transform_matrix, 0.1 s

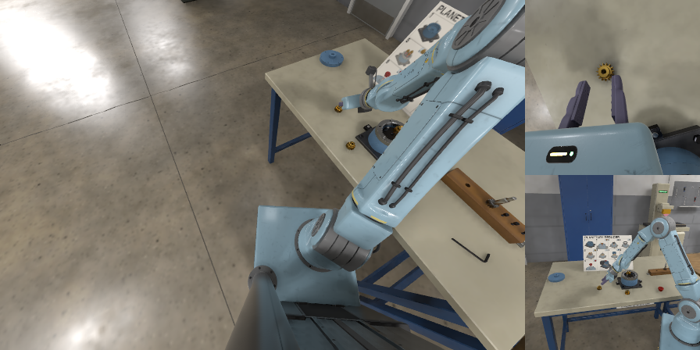R 589 -132 922, 64 21 -74, 31 -95 0, 34. Camera 1 188 1428, 43 3 -90, 6 -100 0
matrix: 0.703 0.308 0.641 0.589 0.225 -0.951 0.210 -0.132 0.675 -0.003 -0.738 0.922; gripper: 0.034

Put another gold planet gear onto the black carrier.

matrix: 0.702 0.308 0.642 0.590 0.225 -0.951 0.210 -0.131 0.675 -0.004 -0.738 0.921
